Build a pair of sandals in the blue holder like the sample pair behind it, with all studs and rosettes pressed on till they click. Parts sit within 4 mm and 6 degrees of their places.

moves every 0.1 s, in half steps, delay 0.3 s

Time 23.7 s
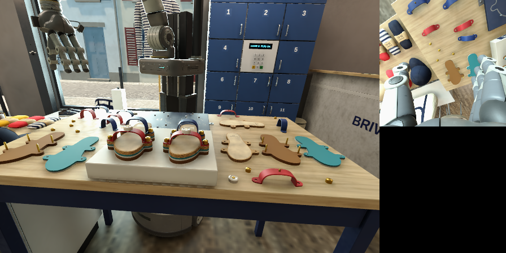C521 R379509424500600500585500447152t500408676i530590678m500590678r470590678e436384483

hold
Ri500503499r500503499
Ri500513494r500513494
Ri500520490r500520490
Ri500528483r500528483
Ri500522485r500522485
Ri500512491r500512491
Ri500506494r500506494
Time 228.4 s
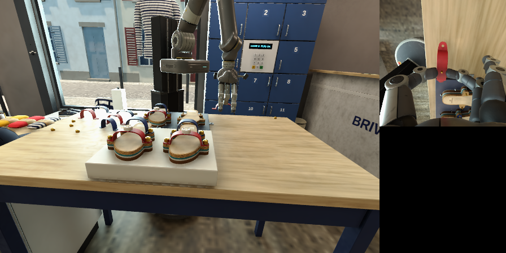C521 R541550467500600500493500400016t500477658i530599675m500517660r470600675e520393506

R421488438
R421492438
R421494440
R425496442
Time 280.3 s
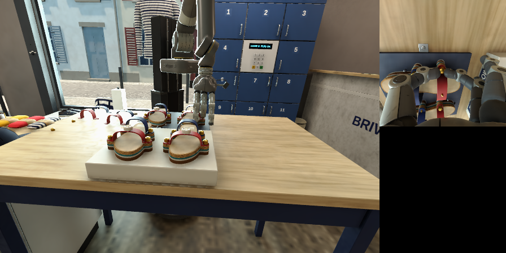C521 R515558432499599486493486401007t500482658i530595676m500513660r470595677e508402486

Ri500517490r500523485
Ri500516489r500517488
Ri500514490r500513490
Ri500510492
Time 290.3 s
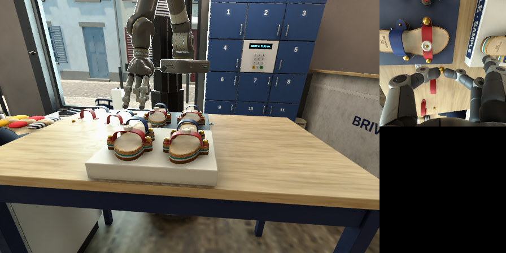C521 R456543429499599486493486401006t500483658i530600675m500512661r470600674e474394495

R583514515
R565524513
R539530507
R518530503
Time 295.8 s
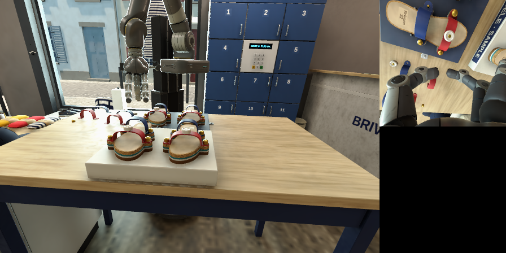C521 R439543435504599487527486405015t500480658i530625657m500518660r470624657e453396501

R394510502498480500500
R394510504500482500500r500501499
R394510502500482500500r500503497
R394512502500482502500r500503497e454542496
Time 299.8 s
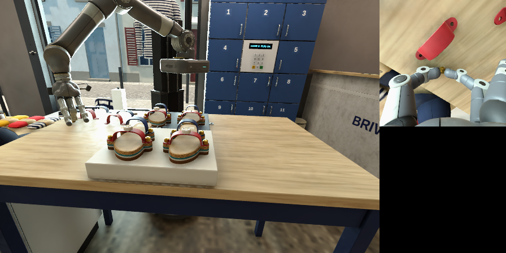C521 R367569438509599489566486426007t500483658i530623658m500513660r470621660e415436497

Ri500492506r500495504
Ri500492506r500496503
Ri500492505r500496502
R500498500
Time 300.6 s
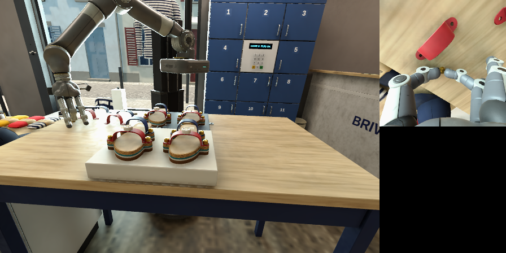C521 R367568438509599489566486426007t500483658i530606671m500513660r470608670e415435497

R530442504500510500500i500497502r500496502
R546446504502512500500i500496502r500495502
R565454507502514500500
R579462510500516498500i500498500r500496502
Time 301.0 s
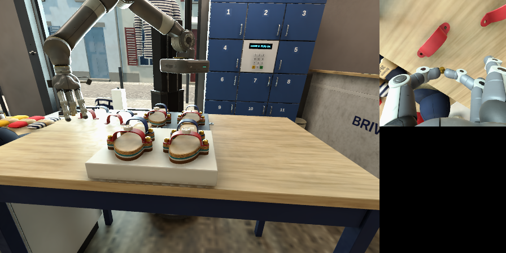C521 R371558438508599489562486423007t500483658i530602673m500513660r470602673e419426499

R591470513500518498500i500498500r500497501
R599478514502520500500i500497501
R605484512502522500500
R607488512500522498500
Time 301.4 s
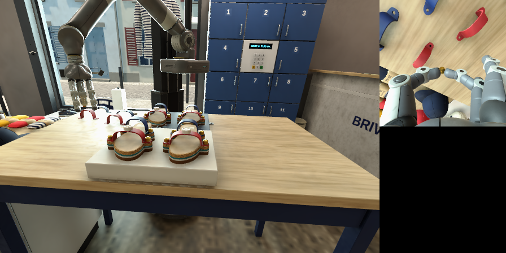C521 R387549440507599488552486416007t500483658i530598675m500513660r470596676e430412501

R607490514500522498500
R605492512502522500500
R607492512502522500500
R609492511500522498500
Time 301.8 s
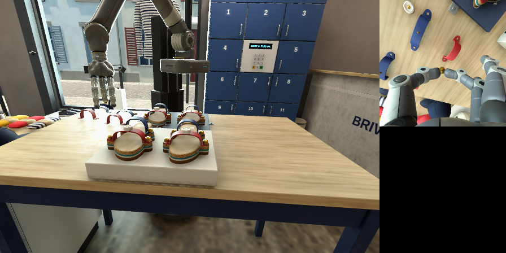C521 R411547443505599487536486408007t500483658i530595676m500513660r470594676e444401502

R605490514500520498500
R605490512502520500500
R607492512502522500500
R609496511500520498500
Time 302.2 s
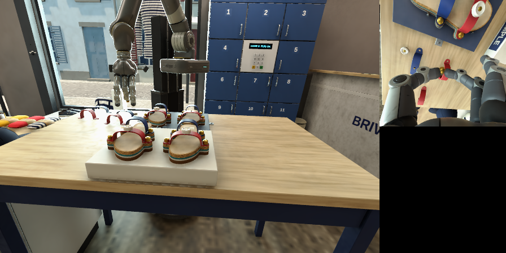C521 R435545446503599486520486403007t500483658i530595676m500513660r470594676e459393502

R605500514500518498500
R603504512500518500500
R591512509500516500500
R573522508502512500500
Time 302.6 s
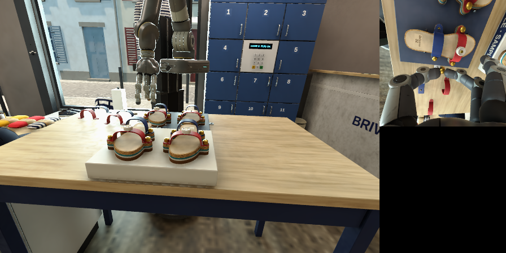C521 R459544449501599486504486401007t500483658i530595676m500513660r470594676e475389503

R545530506502508498500
R522532502500504498500
R508520501500504500500
R502504502500502500500
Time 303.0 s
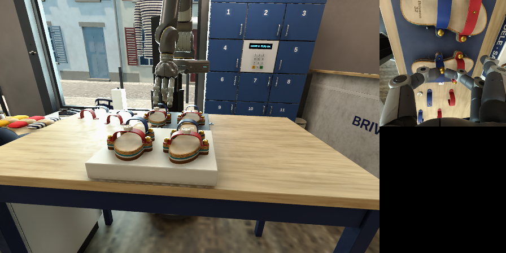C521 R475548451499599487494487401007t500483658i530595676m500513660r470594676e485390500

R500498500
hold
hold
hold
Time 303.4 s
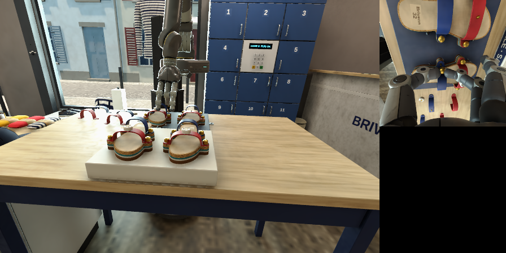C521 R476551451499599486492486401007t500483658i530595676m500513660r470594676e485391498

hold
hold
hold
hold
hold
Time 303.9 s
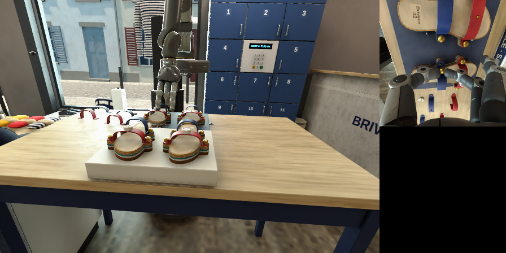C521 R476551451499599486493486401007t500483658i530595676m500513660r470594676e485391498

R498518500
R496534500498498500500
R498532500
R498520502
R500514502500500500500
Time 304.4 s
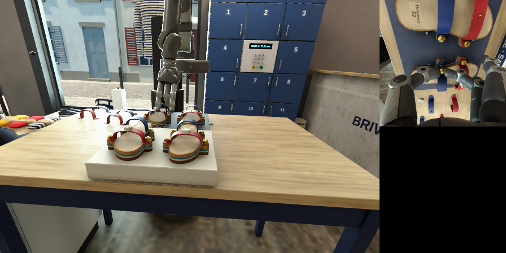C521 R475555451499599486493486401007t500483658i530595676m500513660r470594676e483393494

R500512500
hold
hold
Rt500504498m500492496
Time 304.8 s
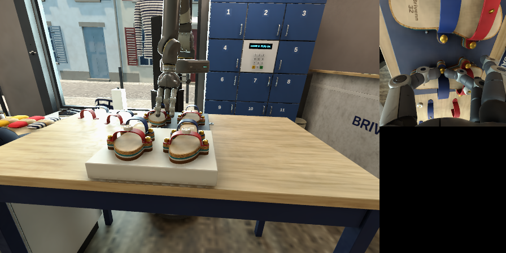C521 R475558451499599486494486401007t500483658i530595676m500513660r470594676e481396491

Rt500501499m500497498
Rt500499500m500501500
Rt500498500m500502500
Rt500496500m500504500
Ri500502499m500505500r500502499
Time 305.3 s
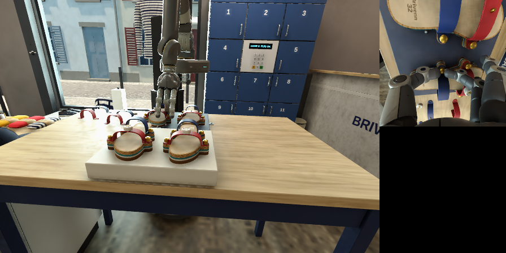C521 R475558451499599486494486401007t500483658i530595676m500514660r470594676e481396491

Ri500515492r500515492
Rt500499500i500520489m500502500r500520489
Ri500520488r500517490
Ri500515489r500514490
Ri500510492r500512491
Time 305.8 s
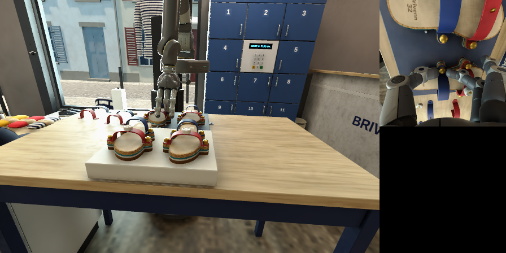C521 R475558451499599486494486401015t500479658i530603672m500518660r470602672e481396491

hold
Ri500505496r500505496
R500498500i500503497
R500484500
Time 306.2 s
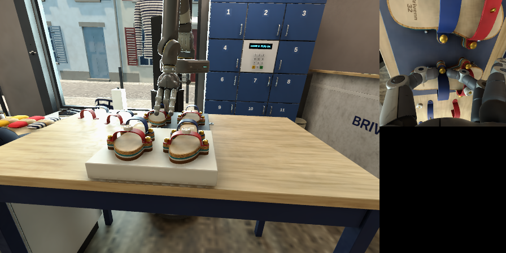C521 R475558451499599486494486401016t500479658i530620661m500518660r470622660e481396491

R500466500t500496500i500503497m500504500r500502498
R498446502500508500500t500495500m500505500
R496434504502518500500
R483442507502530500500
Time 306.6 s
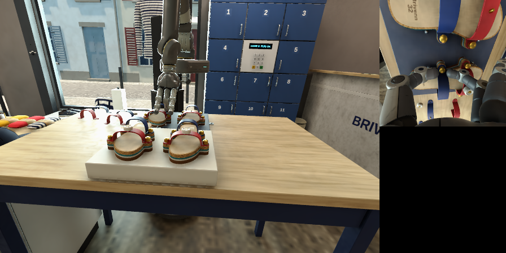C521 R475556450499599486494486401016t500479658i530622660m500519660r470623659e483394494

R467458513502542500500
R451480520502552500500
R442496525504558500500
R440506527504560500500
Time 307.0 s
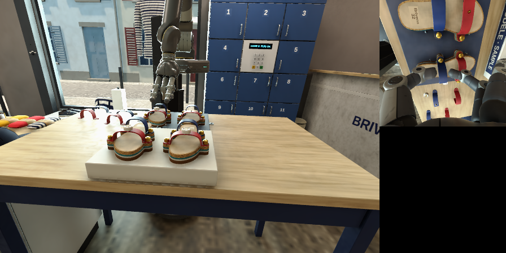C521 R472543452497599487476486404025t500475658i530622659m500523660r470623659e489387506

R442512525502560500500
R444514525502560500500
R444514525502560500500
R444514525502558500500
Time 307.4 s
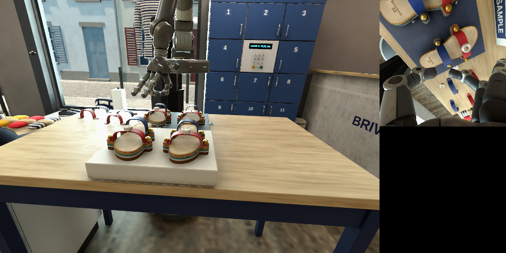C521 R460542458493599491436489424025t500474658i530622659m500523660r470623659e490388504

R444512525502558500500
R444512525500560498500
R442514525500560498500
R440518527500558498500
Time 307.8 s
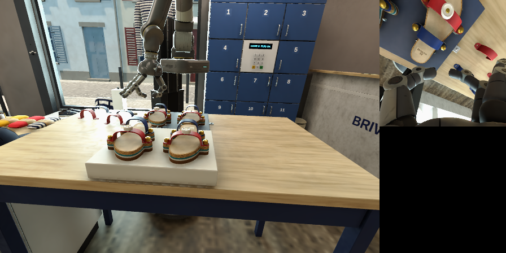C521 R447546463491600496409490460025t500474658i530622659m500523660r470623659e488391498

R440524527500558500500
R452534522500552500500
R465542515500542500500
R481544510500524500500
